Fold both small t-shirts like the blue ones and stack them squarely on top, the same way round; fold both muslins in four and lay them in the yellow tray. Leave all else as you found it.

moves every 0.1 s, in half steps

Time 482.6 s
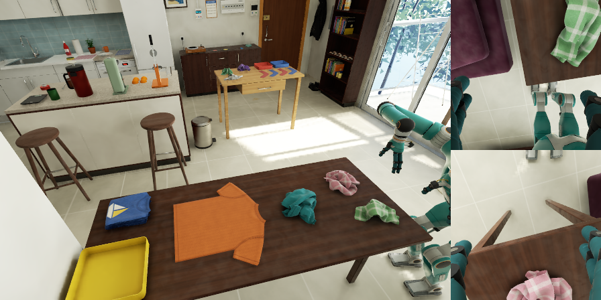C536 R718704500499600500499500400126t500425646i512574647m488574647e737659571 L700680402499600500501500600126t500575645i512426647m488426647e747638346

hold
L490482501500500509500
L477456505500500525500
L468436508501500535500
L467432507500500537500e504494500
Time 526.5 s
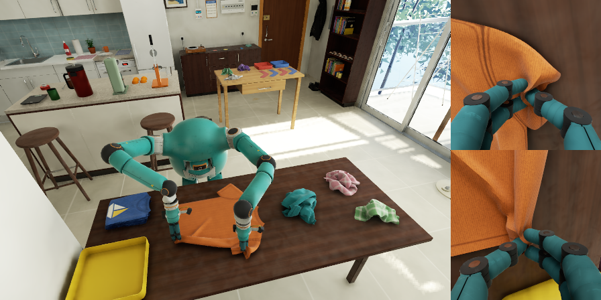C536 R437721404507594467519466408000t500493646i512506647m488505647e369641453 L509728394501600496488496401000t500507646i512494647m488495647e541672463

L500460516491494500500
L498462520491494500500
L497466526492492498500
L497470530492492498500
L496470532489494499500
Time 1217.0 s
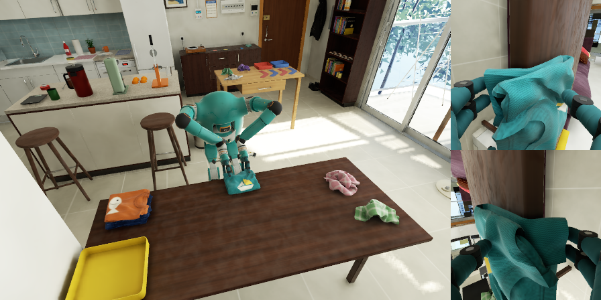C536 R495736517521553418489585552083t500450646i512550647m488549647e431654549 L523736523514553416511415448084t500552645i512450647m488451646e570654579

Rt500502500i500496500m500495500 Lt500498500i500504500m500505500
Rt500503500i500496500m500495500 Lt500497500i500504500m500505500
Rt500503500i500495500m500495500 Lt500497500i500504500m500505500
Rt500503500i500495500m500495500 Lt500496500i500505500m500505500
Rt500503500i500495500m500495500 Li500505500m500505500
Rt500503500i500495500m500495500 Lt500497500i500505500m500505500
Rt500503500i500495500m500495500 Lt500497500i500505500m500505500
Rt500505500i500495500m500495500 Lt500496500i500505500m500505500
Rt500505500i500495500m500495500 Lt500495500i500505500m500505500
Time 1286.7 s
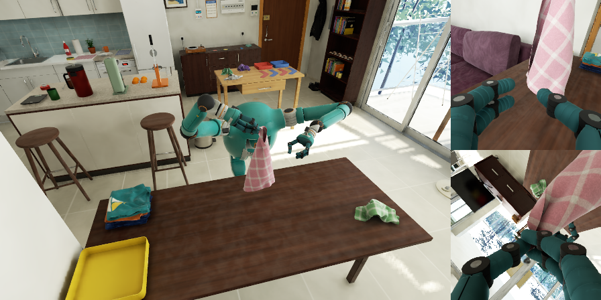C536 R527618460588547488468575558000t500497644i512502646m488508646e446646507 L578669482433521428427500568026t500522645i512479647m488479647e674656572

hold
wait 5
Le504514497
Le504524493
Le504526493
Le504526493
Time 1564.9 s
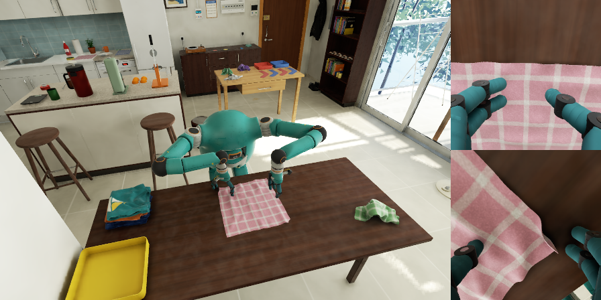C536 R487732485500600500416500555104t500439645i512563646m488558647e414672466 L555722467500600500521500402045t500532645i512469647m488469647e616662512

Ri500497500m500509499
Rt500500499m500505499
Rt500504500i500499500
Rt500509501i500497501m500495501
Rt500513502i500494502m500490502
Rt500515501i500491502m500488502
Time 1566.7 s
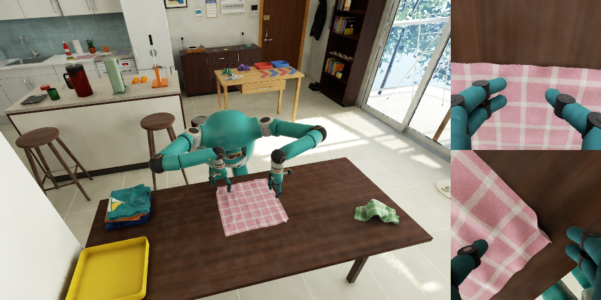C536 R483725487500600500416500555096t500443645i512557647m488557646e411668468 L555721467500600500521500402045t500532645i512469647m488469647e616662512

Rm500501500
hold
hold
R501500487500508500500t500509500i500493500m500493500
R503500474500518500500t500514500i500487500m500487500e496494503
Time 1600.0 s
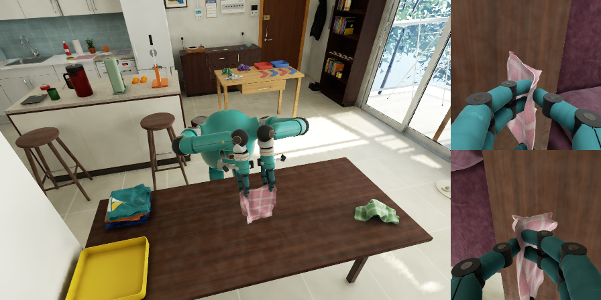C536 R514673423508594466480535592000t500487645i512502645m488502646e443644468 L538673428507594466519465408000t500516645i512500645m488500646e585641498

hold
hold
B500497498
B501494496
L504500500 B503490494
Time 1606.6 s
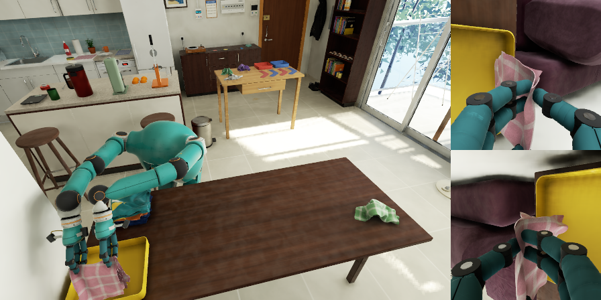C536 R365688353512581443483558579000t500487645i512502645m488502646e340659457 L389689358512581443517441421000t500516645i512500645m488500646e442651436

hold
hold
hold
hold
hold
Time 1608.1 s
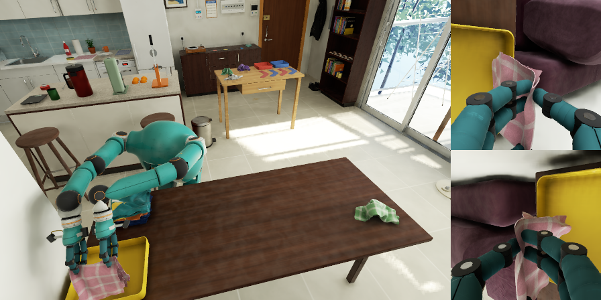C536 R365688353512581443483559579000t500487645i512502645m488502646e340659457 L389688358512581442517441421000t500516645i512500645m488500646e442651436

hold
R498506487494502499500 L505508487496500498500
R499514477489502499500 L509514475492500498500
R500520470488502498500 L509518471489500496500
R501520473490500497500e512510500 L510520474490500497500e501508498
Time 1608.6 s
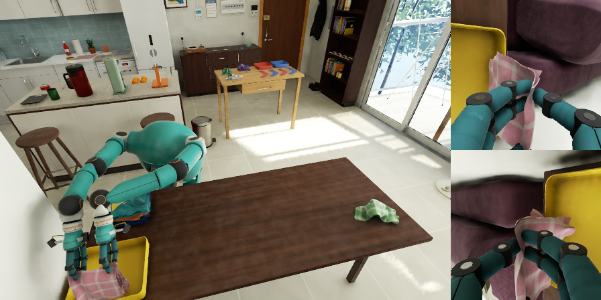C536 R366691348513577437484564575000t500487645i512502645m488502646e341661456 L390691353513577437516436425000t500516645i512500645m488500646e442653436

R497530489 L507534492e507512495
R494538506500502500500 L501542510500500500500
R491540520506502501500 L499540522504500500500
R489526528509502500500 L498526529509500500500
R488520534509502500500 L498520533511500501500
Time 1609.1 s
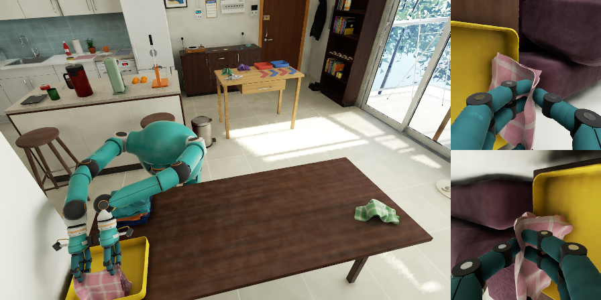C536 R366699352513578439483562577000t500487645i512502645m488502646e332664456 L389699357512578439516438423000t500516645i512500645m488500646e444655435

R488520534511502501500e455492507 L497518535511500501500
R488520534511502501500e467492507 L497520535511500501500
R489520533511502501500e469494506 L497522535511500501500
R487530536513502501500 L496530537512500502500
R488530539515502501500 L495530538514498503500
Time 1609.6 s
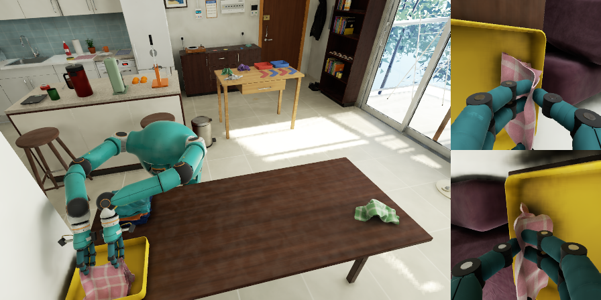C536 R363705361511584447482554582000t500487645i512502645m488502646e322663457 L387705367510584447517446418000t500516645i512500645m488500646e447656434

R488534539515502501500 L497534539515498501500
R489534537514502503500 L498534538515500501500
R490522522 L499522522
R493508508504500500500 L502508508
R495502502
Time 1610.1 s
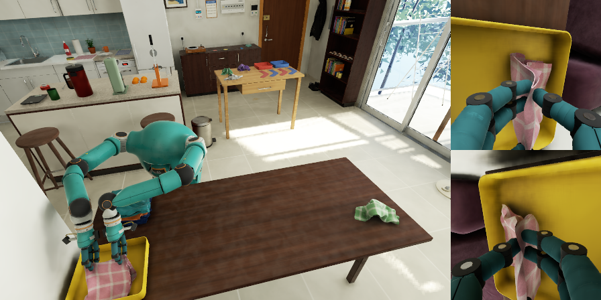C536 R362711368510588454481547586000t500487645i512502645m488502646e317664458 L386711373509588453518452414000t500516645i512500645m488500646e448658434

hold
hold
R494510511506502501500 L500510512506500501500
R492520523511502501500 L499520522511500501500
R490524526512502502500 L499524527512500502500
R490522526512502502500 L496524528512500502500
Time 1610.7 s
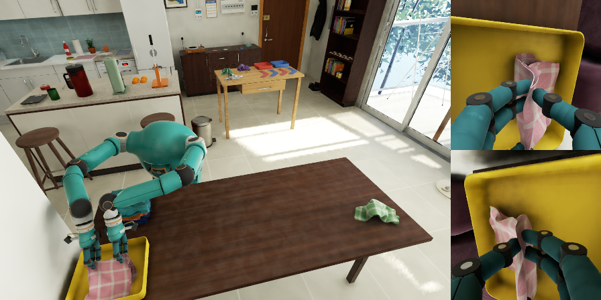C536 R361714371509591459480542589000t500487645i512502645m488502646e316665458 L385714376508591459519458411000t500516645i512500645m488500646e448659434

R490524526512502502500 L498524529513500501500
R490526526514502503500 L498526529515500501500
R491528525516502504500 L498528524517500502500
R494532519519502503500 L498532520519500503500
R493534517519502503500 L499534518519500503500
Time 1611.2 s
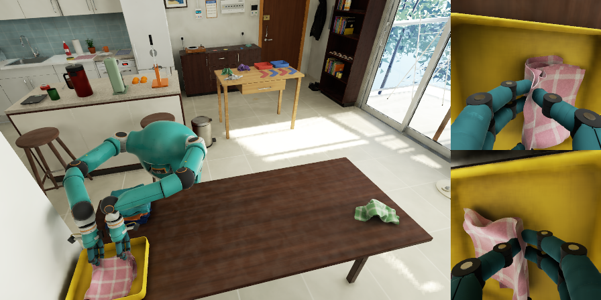C536 R360721378506596471479530593000t500487645i512502645m488502646e317667458 L384721383506596471520471406000t500516645i512500645m488500646e448663433

R493530517519502503500 L500532516519500503500
R494520511512502502500 L501520510512500502500
R495508504 L503508504
hold
hold
hold
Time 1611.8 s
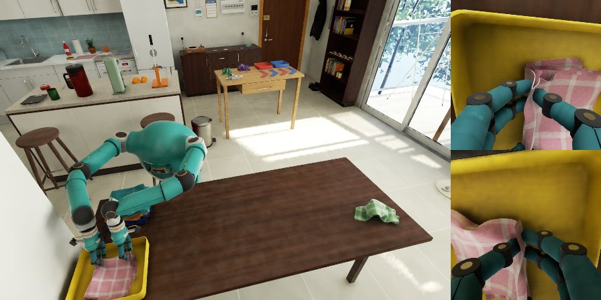C536 R360725380505598479479521595000t500487645i512502645m488502646e319669457 L383725385504598479520479404000t500516645i512500645m488500646e448666432

R495504504497502501500 L502504505498500499500
R495506509496502500500e475494509 L501506510495500497500
R493508512494502499500e471494507 L502508513495500497500
R494506511494502499500e472494510 L500506512495500497500
R494504506 L502504508
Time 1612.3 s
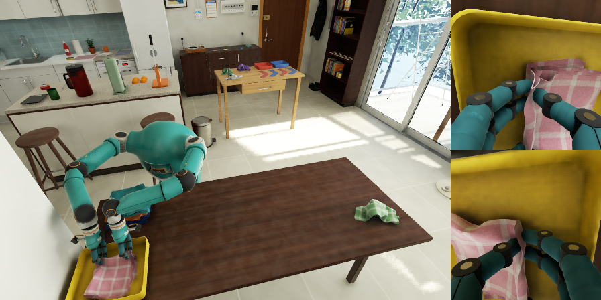C536 R359726382505597475479526594000t500487645i512502645m488502646e314668458 L383726387505597475520475405000t500516645i512500645m488500646e449665432

hold
L504502500500500500500
hold
hold
Ri500493497 L504500502503500499500
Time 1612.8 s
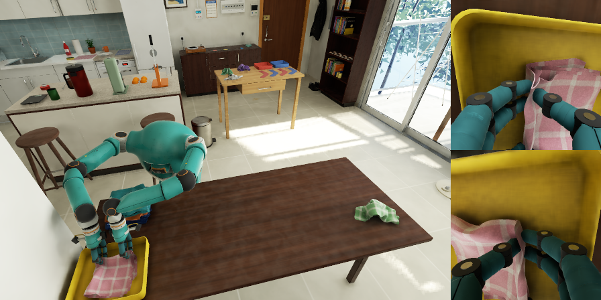C536 R359726382505597475480526594000t500487645i512502645m488502646e314668459 L383726388505597474520474406000t500516645i512500645m488500646e449665432

R496498500503502499500t500507497i500499499m500498498 Lt500494497i500499499m500501498
R495498502504502500500t500497499i500511501m500511500 L502498501504500500500t500502500i500487502m500488501
R496496503t500490500i500519501m500518500 Lt500508501i500480502m500482501
R499496502504502502500t500487501i500520501m500520501 L502498501504500500500t500510502i500479502m500479501
Rt500490501i500513501m500514501 L502496501i500486500m500485500
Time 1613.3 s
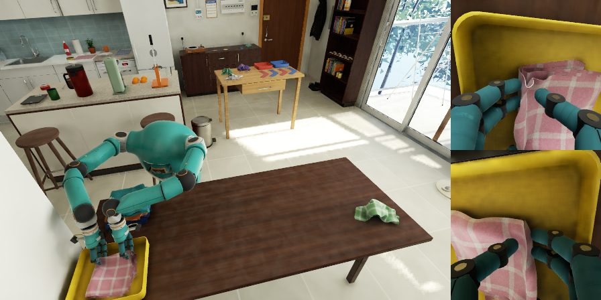C536 R358726383504597477480523595020t500480645i512517646m488517646e315668458 L383726388505597477520477405020t500521645i512483647m488485647e449665432

R502498501503500499500t500496500i500506500m500506500 L502496501504502502500t500503500i500493500m500492500
R499496502504500500500t500499500 L499496502i500498500
R499494502 L499496502503500499500
R499494502502500501500 L499494502504500500500
R497494501503500499500 L499494502
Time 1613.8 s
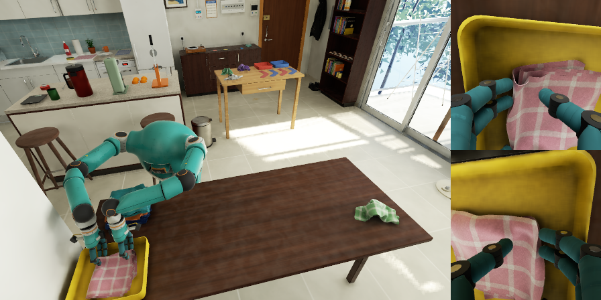C536 R358725383504598479480521596030t500476645i512523646m488523646e316667458 L383725388504598480520480404030t500524645i512477647m488477647e449665432

R499492502504500500500 L502492501502500501500
R498480504502500501500 L502480505
R496466507 L502466508
R495458509498500499500 L501458510498500499500
R496456507496500498500 L502456508496500498500
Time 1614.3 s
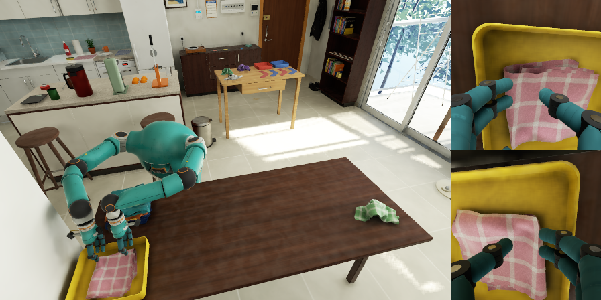C536 R357718384504598480480520596030t500476645i512523646m488523646e315664459 L384718390504598480520480404030t500524645i512477647m488477647e450662433

R498446495494500499500 L508448498494500499500
R499434481489500499500 L512434486489500499500
R501428478488500498500e511462504 L515428481488500498500
R499428477488500498500 L514426478489500496500
R499426477488500498500 L514426478489500496500
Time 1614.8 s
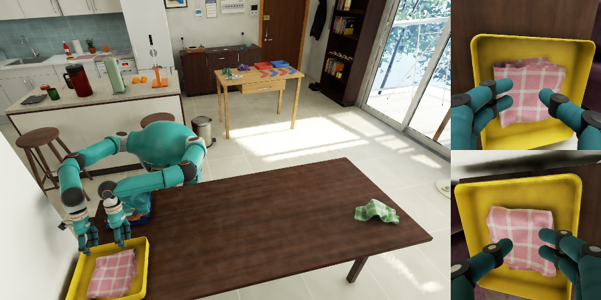C536 R357701380506596472480529594030t500476645i512523646m488523646e316656460 L387701386506596472519471406030t500524645i512477647m488477647e451654435

R501432478489500499500 L513432480488500498500
R501458487494500499500 L511460488
L505486496
R499500497
hold
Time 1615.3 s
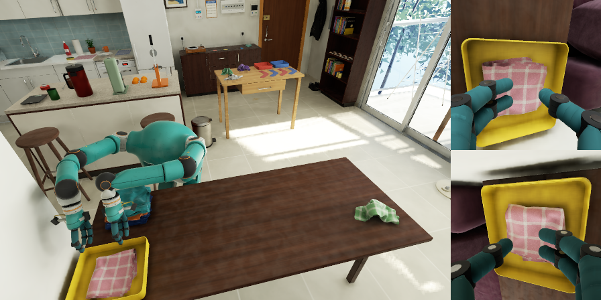C536 R357691377507594467480534592030t500476645i512523646m488523646e319653461 L389691383507594467519466408030t500524645i512477647m488477647e451649436

hold
R507484538503504499500 L505508491504510500500t500505500i500495500m500495500
R511468575505508498500 L510518482509522500500t500513500i500487500m500487500
R511458593507510499500e448460533 L512522479512526500500
R511460593508510498500 L512520479512526500500
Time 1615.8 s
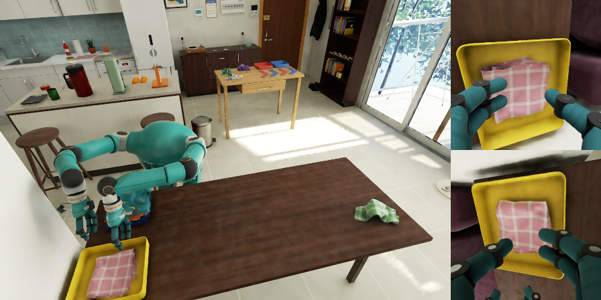C536 R359686390506595469485532594030t500476645i512523646m488523646e311648465 L391694381503596471507471405049t500534645i512468647m488468647e452652436

R512460591510510499500 L512520479512526500500
R512460591510508499500 L512522479512526500500
R512460591510508499500e475468529 L512520479511526501500
R512460594510510499500e478466531 L512520479511526501500
R512460594510510499500e482468529 L512520479510526499500
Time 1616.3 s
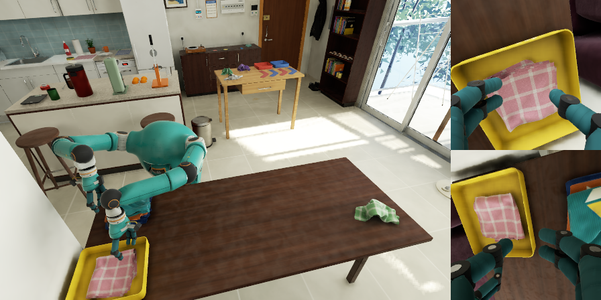C536 R362675415504597475493525597030t500476645i512523646m488523646e302639473 L394700375497598482484482403055t500537645i512464647m488464647e451656434

R512462586510508499500e486474525 L511520481510524499500
R505476553 L507512488506514501500
L503506495
R501500503
hold
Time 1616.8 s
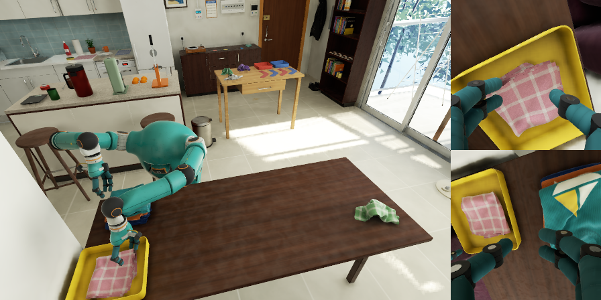C536 R363670427504598479497521598030t500476645i512523646m488523646e300636476 L395703372496599487473486405055t500537645i512464647m488464647e448659434

R500500500
L506498501 B501498499
L517498502 B502496497
L526500503501498498500 B503494495
L534502505 B504491494
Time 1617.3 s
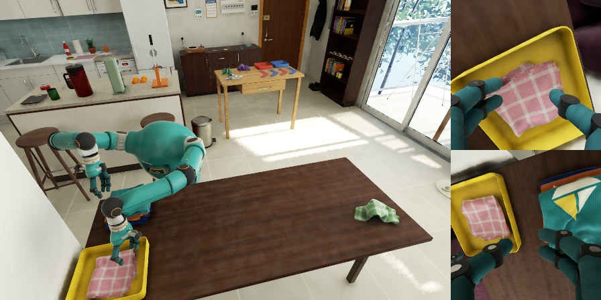C536 R360670426504598479498521598030t500476645i512523646m488523646e298636477 L395702372496599487473486405055t500537645i512464647m488464647e449658433

L540500506500498500500 B505489493
L545500506500496500500 B506488492
L549500506500496500500 B506487491
L552502506500496500500e551492507 B506487490
L551500507500496500500 B506487491
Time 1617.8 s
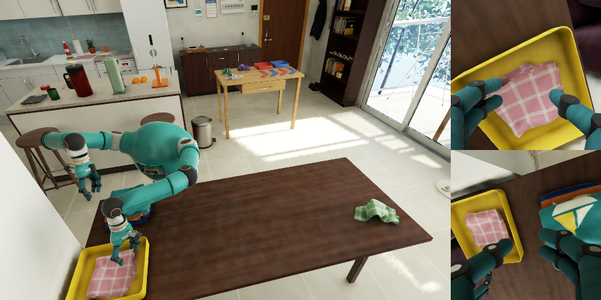C536 R348670426503598479501521598030t500476645i512523646m488523646e289636478 L395703372496599486473486405055t500537645i512464647m488464647e452658431

L546498507 B506488491
L541502504501498498500 B505490492
L532500504500498500500 B504492494
L525500505502498501500 B503494496
L517500502 B502496498
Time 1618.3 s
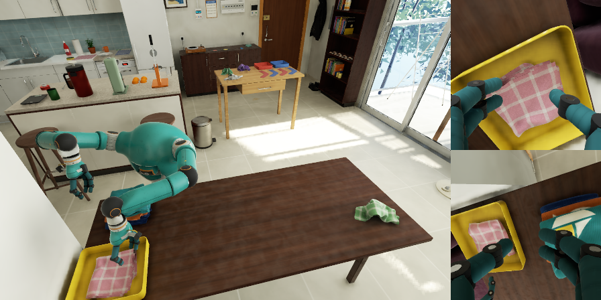C536 R340670426503598479503521598030t500476645i512523646m488523646e282636480 L395702372496599487472486405055t500537645i512464647m488464647e453657430

hold
hold
hold
L494530485504498489500
L488560468509494475500
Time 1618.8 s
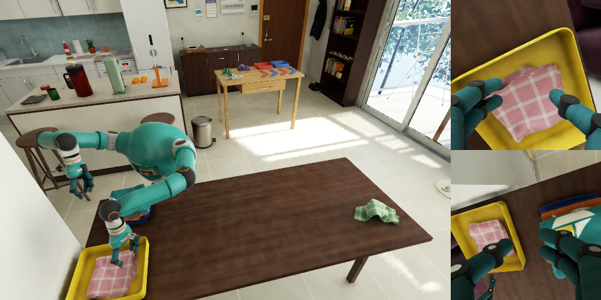C536 R341670426503598479503521598030t500476645i512523646m488523646e281636480 L395707370502599489473490404055t500537645i512464647m488464647e450658429

L485576460510492469500
L488568464509494471500
L493542480505496482500
hold
L501500498
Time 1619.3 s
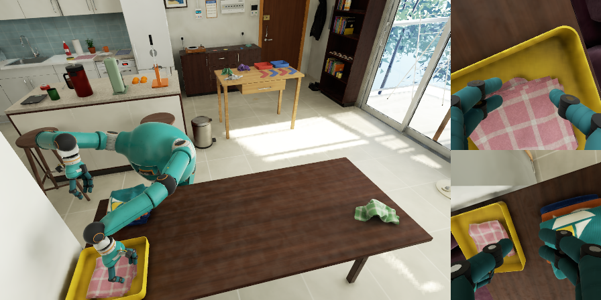C536 R340670426503598479503521598030t500476645i512523646m488523646e281636480 L393718365518598496476500403055t500537645i512464647m488464647e429665426

hold
hold
hold
hold
Lm500505501
Lm500510498
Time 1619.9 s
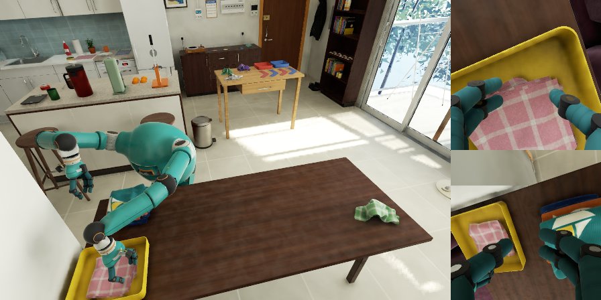C536 R340670426503598479503521598030t500476645i512523646m488523646e281636480 L393718364518598495476500403055t500537645i512464647m488466647e429665426

Lm500510498
Lm500509498
Lm500509498
Lm500509497
Lm500509497
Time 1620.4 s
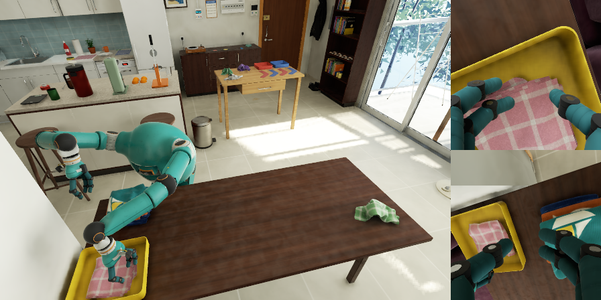C536 R340670426503598479503521598030t500476645i512523646m488523646e281636480 L393718364518598495476500403047t500537645i512464647m488481643e429665426

Lm500509497
Lm500509497
Lm500509496
Lm500508496
Lm500508496
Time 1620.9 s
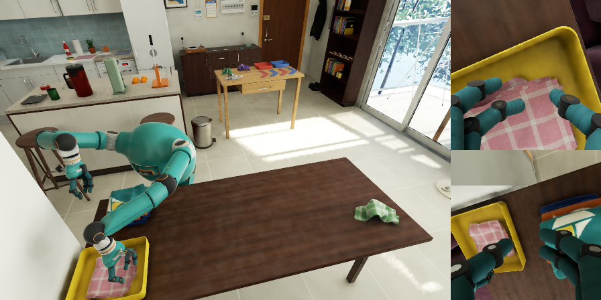C536 R340670426503598479503521598030t500476645i512523646m488523646e281636480 L393718364518598495476500403041t500537645i512464647m488493638e429665426

Lm500508495
L497506501502492508500m500508495
L497512501502484517500m500508495
L497516501502480522500m500507495
L495516502504480523500m500507495
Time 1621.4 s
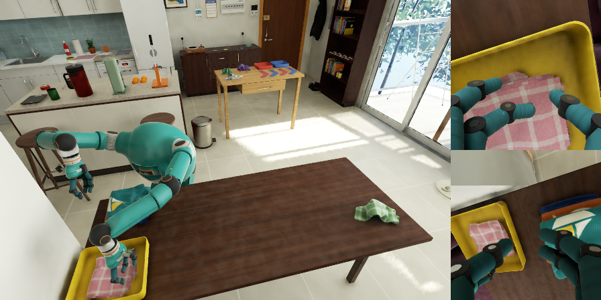C536 R340670426503598479503521598030t500476645i512523646m488523646e281636480 L392721365506600498487499401035t500537645i512464647m488504631e433667425

L495516502504480523500m500507494
L497514501503482520500m500507494
L499508502502488513500m500506494
Lm500506494
Lm500506494
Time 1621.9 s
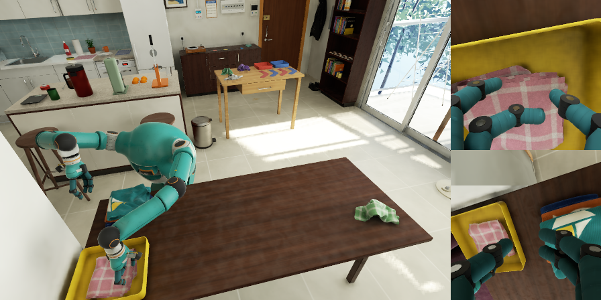C536 R340670426503598479503521598030t500476645i512523646m488523646e281636480 L391723365495600500498500400031t500537645i512464647m488514622e439669425

Lm500506494
L500502500m500505493
L498510499m500505493
L498520499m500505493
L499524502m500504494
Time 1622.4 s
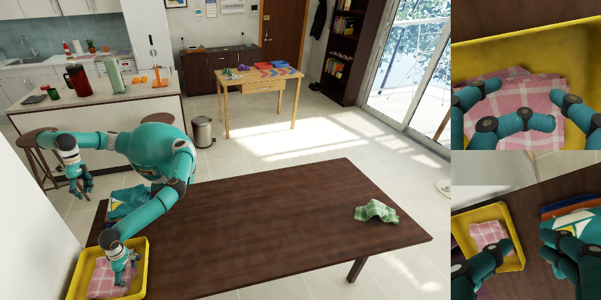C536 R340670426503598479503521598030t500476645i512523646m488523646e281636480 L391726365495600500498500400027t500537645i512464647m488521613e438670425

L499522502m500502495
L500512500m500501496
Lm500500497
Lm500500497
L500500500m500500497
L500502500m500500497
L500510500m500500497
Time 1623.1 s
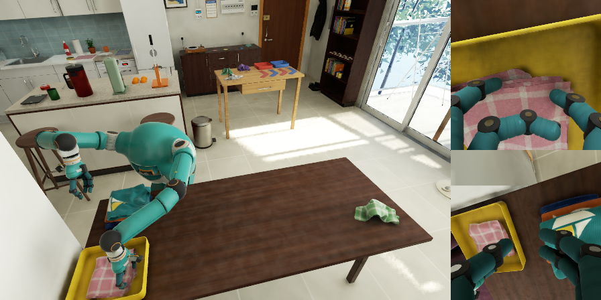C536 R340670426503598479503521598030t500476645i512523646m488523646e281636480 L391728365495600500498500400027t500537645i512464647m488523605e439672425

L500518500m500500497
L500514500m500500497
Lm500500497
Lm500500497
Lm500500497
Lm500499497
L500504500m500499497
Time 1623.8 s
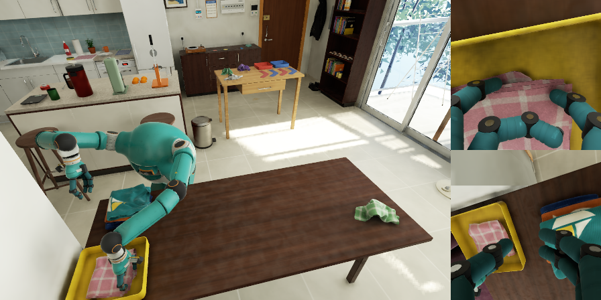C536 R340670426503598479503521598030t500476645i512523646m488523646e281636480 L391731365495600500498500400027t500537645i512464647m488522599e439673425

L500508500
hold
hold
hold
L500506500496500500500
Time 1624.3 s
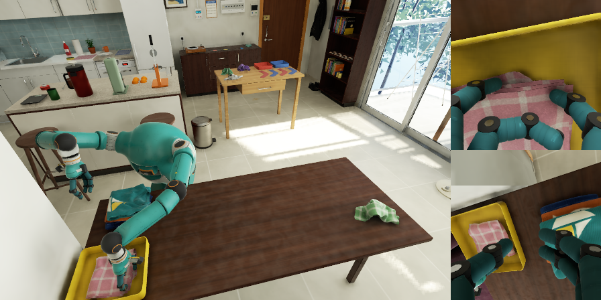C536 R340670426503598479503521598030t500476645i512523646m488523646e281636480 L391731365495600500498500400027t500537645i512464646m488521597e439673425

L500506500491500500500
hold
hold
hold
Li500505501
hold
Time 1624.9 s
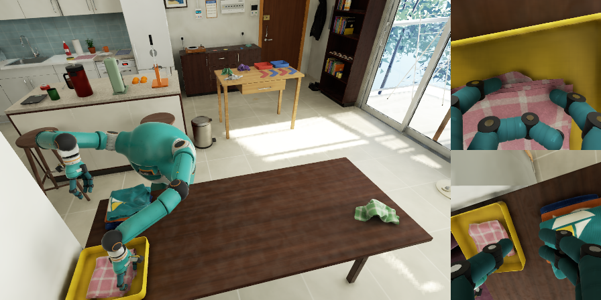C536 R340670426503598479503521598030t500476645i512523646m488523646e281636480 L391731365495600497498497400027t500537645i512464646m488521597e441673425

Li500506501
Li500506501
Li500506500
Li500506500
Li500506500
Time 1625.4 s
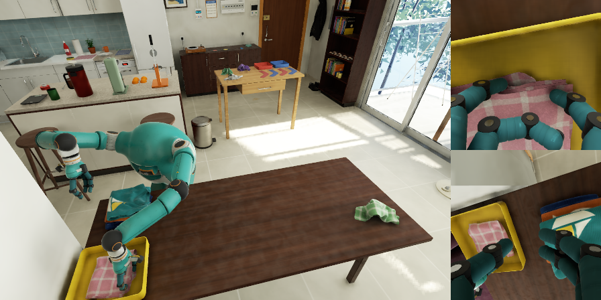C536 R340670426503598479503521598030t500476645i512523646m488523646e281636480 L390731365495600497498497400024t500537645i512471646m488521597e441673425

Li500505501
Li500504501
Li500503501
hold
hold
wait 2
